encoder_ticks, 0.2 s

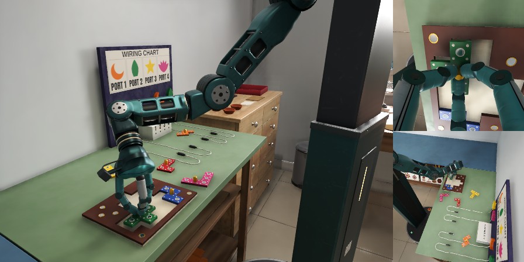R joints -65 35 53 49 -98 79, 181 462 45, -17 5 -98, 96 -21 -18, 6, tips 0 -10 151, 10 6 152, -10 6 152. Torso joints 733. Base. Camera -333 734 444, 70 -64 -33, -67 -74 0
1314,2442,2648,2608,936,2948,6,0,-10,151,10,6,152,-10,6,152,733,0,0,2048

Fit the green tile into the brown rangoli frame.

1295,2424,2689,2573,948,2972,29,0,11,138,-29,-9,119,28,-8,121,733,0,0,2048
